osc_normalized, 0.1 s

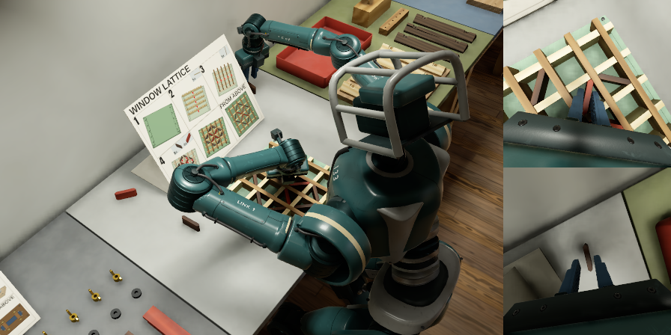R 660 -322 59, 13 -3 -99, -23 -97 0, 26. L 326 -36 34, 31 -32 -90, -72 -70 0, 14. Base. Camera -211 802 1161, 41 -53 -74, -80 -60 -1

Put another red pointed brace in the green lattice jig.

[0.000, 0.000, 0.000, 0.000, 0.000, 0.000, 0.53, 0.003, -0.004, 0.012, 0.000, 0.000, 0.000, 0.56, 0.000, 0.000, 0.000]
